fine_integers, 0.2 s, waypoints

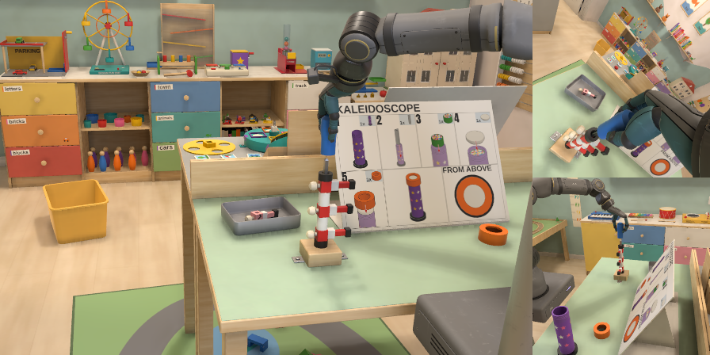R 395 285 265, 0 0 -100, 100 -2 0, 22, tips 12 21 104, 18 56 106, 4 56 105. Base. Camera -609 614 547, 92 -19 -34, -20 -98 3
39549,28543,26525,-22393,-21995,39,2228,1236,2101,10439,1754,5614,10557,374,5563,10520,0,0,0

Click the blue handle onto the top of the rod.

39602,28590,26327,-22402,-22008,-15,729,1435,4029,9844,1689,4277,10141,366,5019,10339,-1,-5,-2
